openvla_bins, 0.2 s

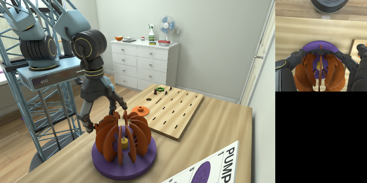R -139 103 601, 2 88 48, 55 -40 73, 91, tips 0 -59 176, 30 108 169, 0 55 178, -30 108 169. Camera 475, -1 -89 -46

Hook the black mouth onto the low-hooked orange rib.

128 131 129 128 128 128 127 128 128 128 128 128 128 128 128 128 128 128 128
